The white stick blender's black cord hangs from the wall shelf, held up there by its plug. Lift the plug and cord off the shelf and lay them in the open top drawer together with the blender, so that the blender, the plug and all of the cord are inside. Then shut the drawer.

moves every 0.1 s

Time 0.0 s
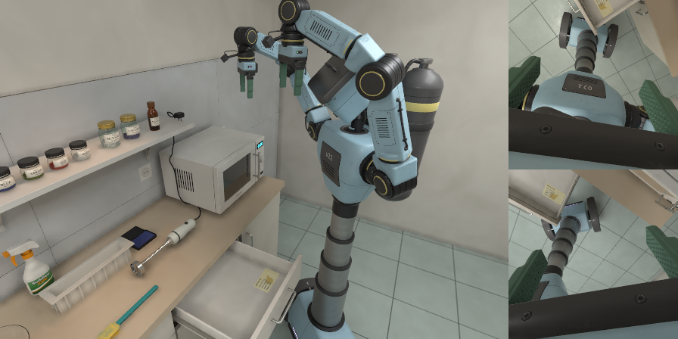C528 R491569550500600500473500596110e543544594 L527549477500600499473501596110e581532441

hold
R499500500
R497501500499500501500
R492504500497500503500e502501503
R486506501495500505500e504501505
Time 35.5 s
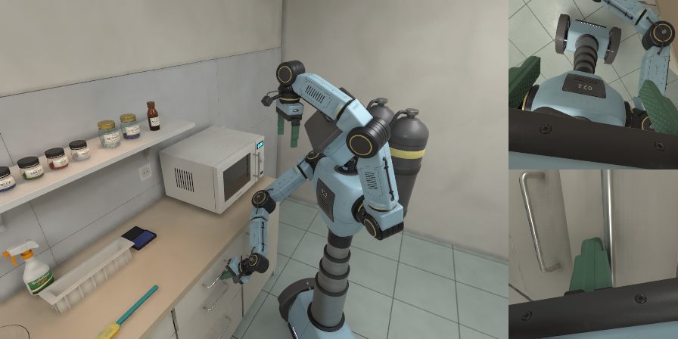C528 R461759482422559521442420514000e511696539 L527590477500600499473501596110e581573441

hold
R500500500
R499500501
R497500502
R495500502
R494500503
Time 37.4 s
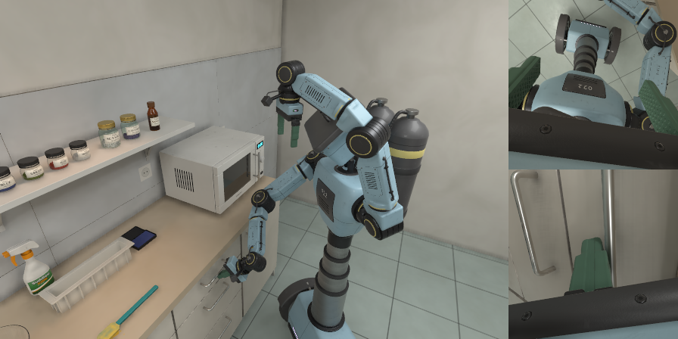C528 R459759484422560520442420514000e511696540 L527590477500600499473501596110e581573441

R510495494
R518491490
R524488487500500500533
R529485484
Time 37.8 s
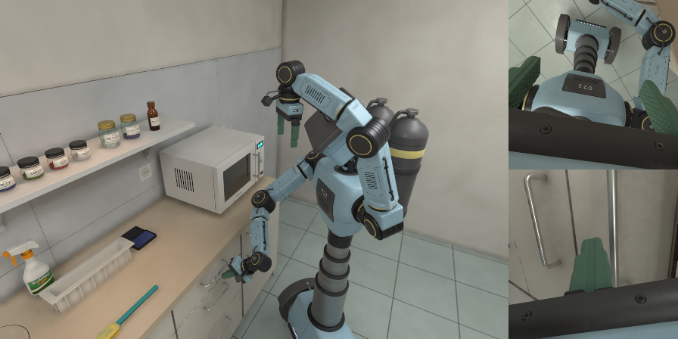C528 R465756480422560520442420514002e511696538 L527590477500600499473501596110e581573441

R531484483500500500540
R530484483500500500540
R527486484500500500540
R522489488500500500540
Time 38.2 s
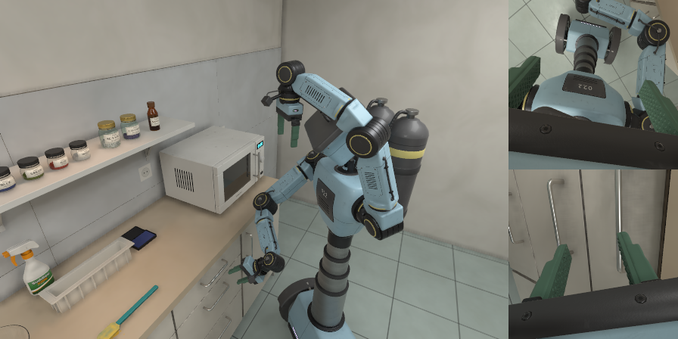C528 R478749473422560520442420515059e513696533 L527590477500600499473501596110e581573441

R515492491500500500540
R507496496500501500536
R503499498
hold
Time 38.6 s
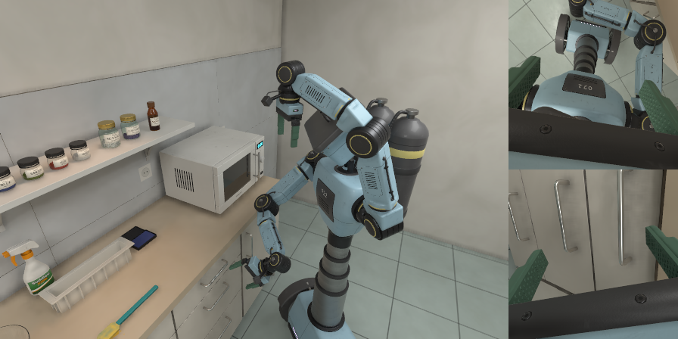C528 R482747470422560520442420515110e515696531 L527590477500600499473501596110e581573441

hold
hold
hold
hold
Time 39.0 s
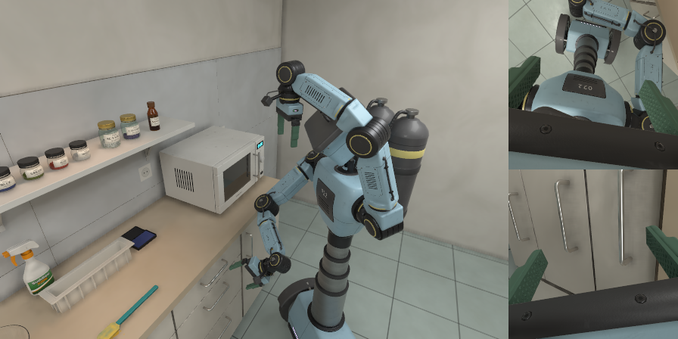C528 R483747470422560520442420515110e515696531 L527590477500600499473501596110e581573441

hold
hold
hold
hold
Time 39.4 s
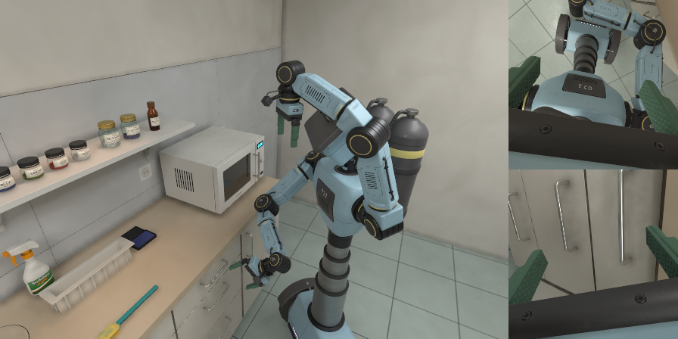C528 R482747470422560520442420515110e515696531 L527590477500600499473501596110e581573441

done
